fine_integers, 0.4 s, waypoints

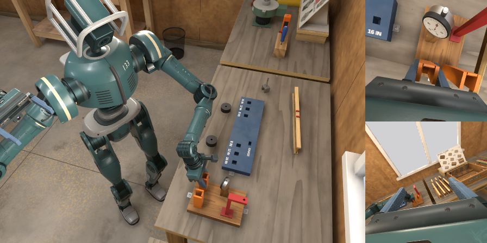R 265 -331 551, 94 29 -19, 27 -96 -11, 110. L 543 85 88, 31 18 -93, 50 -87 0, 36. Base. Camera 933 -344 1128, -51 42 -75, 67 74 -4
26491,-33097,55143,-22300,-2131,-18116,11000,54278,8476,8791,-28995,-7746,-5426,3591,0,0,0

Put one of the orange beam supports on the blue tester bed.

26490,-33095,55145,-22300,-2130,-18115,11000,54204,8562,11444,-28955,-7804,-5480,1,-4,11,4
